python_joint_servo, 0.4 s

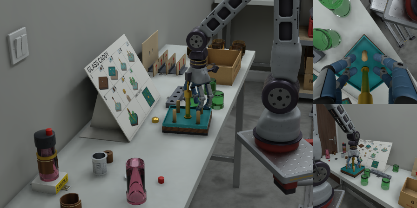R joints 34 -4 142 0 42 -140, 558 -167 894, 0 0 -100, -27 96 0, 40, tips 18 -28 146, 18 28 147, -18 27 147, -18 -27 146. Torso joints 291. Base. Camera 1241 1463 1672, -28 -87 -40, -95 31 -2
arm.servo_j([0.602, -0.065, 2.472, 0.004, 0.730, -2.444])
arm.gripper.move(0.040)
arm.move_thumb(0.018, -0.028, 0.146)
arm.move_index(0.018, 0.028, 0.147)
arm.move_middle(-0.018, 0.027, 0.147)
arm.move_ring(-0.018, -0.027, 0.146)
torso.move(0.291)
base.move(0.000, 0.000, 0.000)

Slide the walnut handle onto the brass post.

arm.servo_j([0.601, -0.146, 2.401, 0.003, 0.883, -2.452])
arm.move_thumb(0.019, -0.027, 0.146)
arm.move_index(0.018, 0.027, 0.147)
arm.move_middle(-0.018, 0.028, 0.147)
